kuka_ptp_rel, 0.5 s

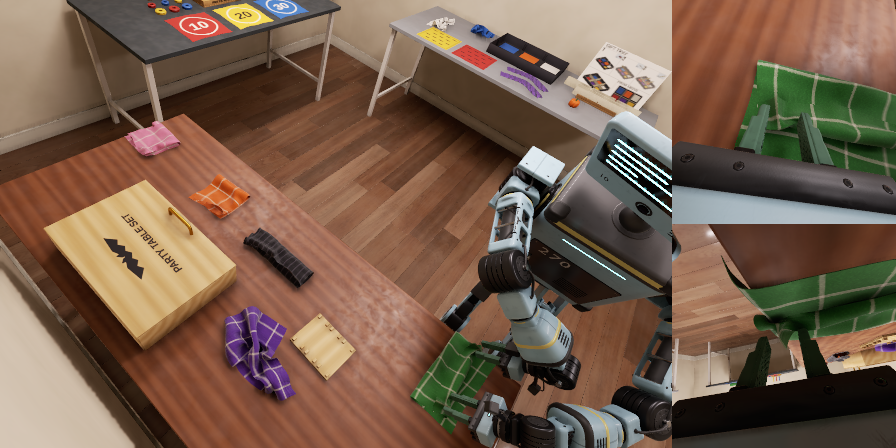R joints 117 -11 -121 85 96 -105 6, 392 -50 35, 0 -72 -70, 100 -1 1, 34. L joints 85 11 -62 62 89 -62 -56, 596 -52 35, 1 -72 -70, -100 0 -1, 34. Torso joints 403. Base. Camera 1092 -286 1005, -57 -29 -76, -63 75 19

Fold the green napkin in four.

R: PTP_REL {A1 3.09, A2 3.48, A3 3.32, A4 3.29, A5 0.32, A6 4.49, A7 -1.40}
L: PTP_REL {A1 5.37, A2 0.17, A3 -4.47, A4 0.70, A5 -2.04, A6 -3.76, A7 6.23}
